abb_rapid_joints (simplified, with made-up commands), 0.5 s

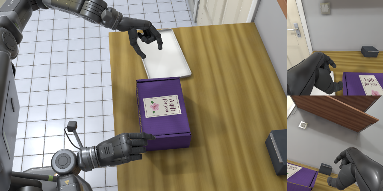R joints 55 32 -87 136 -48 -91 94, 451 -34 142, 84 26 -48, 53 -16 83, 29, tips 15 17 124, 15 77 125, 7 44 74, -10 41 66, -22 39 59. L joints 33 77 -17 129 52 -48 81, 506 276 184, 38 -53 -76, -92 -32 -23, 29, tips 15 -16 125, 15 -76 125, 6 -44 74, -10 -40 66, -21 -39 59. Torso joints 187. Base. Camera 393 -523 1013, 7 60 -80, 99 -11 0
T_ROB_R: MoveAbsJ [55.1,32.2,-86.7,135.9,-47.8,-90.7,94.5], v10, fine, tool0;
T_ROB_R: g_MoveTo 28.8;
T_ROB_R: Set_thumb [14.7,16.7,124.3];
T_ROB_R: Set_index [14.7,76.9,125.2];
T_ROB_R: Set_middle [6.6,44.1,74.2];
T_ROB_R: Set_ring [-9.8,40.5,66.2];
T_ROB_R: Set_little [-21.5,38.9,59.4];
T_ROB_L: MoveAbsJ [32.6,77.2,-17.4,128.6,51.7,-48.5,80.8], v10, fine, tool0;
T_ROB_L: g_MoveTo 28.7;
T_ROB_L: Set_thumb [15.0,-16.4,124.6];
T_ROB_L: Set_index [15.3,-76.5,125.4];
T_ROB_L: Set_middle [6.3,-43.7,74.2];
T_ROB_L: Set_ring [-9.6,-39.8,66.2];
T_ROB_L: Set_little [-21.4,-39.3,59.5];
Set_torso [187.4];
Set_base [0.0,0.0,0.0];

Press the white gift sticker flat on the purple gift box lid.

T_ROB_R: MoveAbsJ [55.0,32.4,-86.7,135.9,-48.0,-90.7,94.5], v10, fine, tool0;
T_ROB_R: g_MoveTo 29.0;
T_ROB_R: Set_thumb [14.8,16.5,124.3];
T_ROB_R: Set_middle [6.6,44.0,74.2];
T_ROB_R: Set_ring [-9.8,40.6,66.3];
T_ROB_R: Set_little [-21.4,38.9,59.4];
T_ROB_L: MoveAbsJ [32.5,77.5,-17.3,128.6,51.8,-48.3,80.8], v10, fine, tool0;
T_ROB_L: g_MoveTo 28.5;
T_ROB_L: Set_thumb [15.4,-16.1,124.8];
T_ROB_L: Set_index [15.4,-76.6,125.4];
T_ROB_L: Set_middle [6.3,-43.6,74.7];
T_ROB_L: Set_ring [-9.6,-39.8,66.3];
T_ROB_L: Set_little [-21.3,-39.4,59.6];
Set_base [-0.3,0.2,0.0];
